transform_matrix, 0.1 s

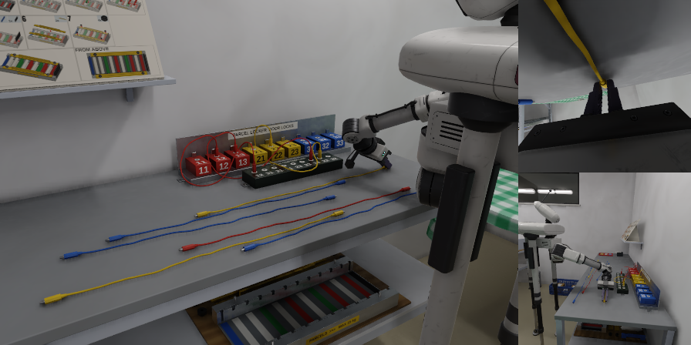R 707 -361 20, -1 -76 -65, 100 -2 0, 11. Base. Camera -209 723 511, 79 -49 -36, -52 -85 0
matrix: 0.015 1.000 -0.013 0.707 0.648 -0.020 -0.762 -0.361 -0.762 0.003 -0.648 0.020; gripper: 0.011
base: 0.000 0.000 0.000

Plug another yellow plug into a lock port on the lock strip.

matrix: 0.101 0.995 -0.018 0.708 0.676 -0.082 -0.732 -0.360 -0.730 0.061 -0.681 0.046; gripper: 0.000
